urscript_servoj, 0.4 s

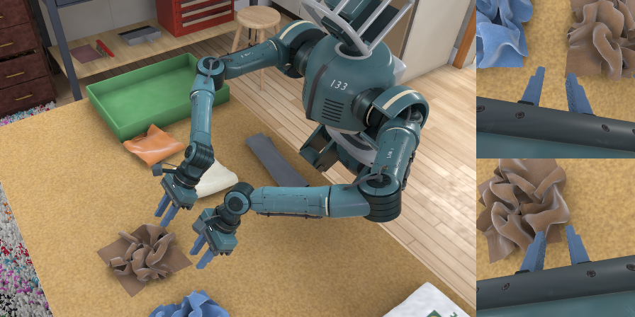R joints 90 4 -103 64 -120 61 74, 652 22 47, 61 3 -79, -1 -100 -4, 30. L joints 99 39 -110 86 -105 52 52, 629 195 61, 52 -9 -85, -9 -99 5, 32. Torso joints 278. Base. Camera 871 787 999, -37 -62 -69, -86 51 1
servoj([1.5752, 0.0633, -1.7943, 1.1218, -2.0914, 1.0724, 1.2933]) # right
rq_move(184) # right
servoj([1.7339, 0.6745, -1.9253, 1.5090, -1.8274, 0.9050, 0.9047]) # left
rq_move(180) # left
set_torso([0.278])
set_base([0.000, 0.000, 0.0000])

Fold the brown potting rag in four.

servoj([1.5545, 0.0470, -1.7997, 1.0881, -2.1008, 1.0529, 1.2871]) # right
servoj([1.7336, 0.6754, -1.9255, 1.5094, -1.8284, 0.9041, 0.9057]) # left
set_base([0.000, 0.000, 0.0003])
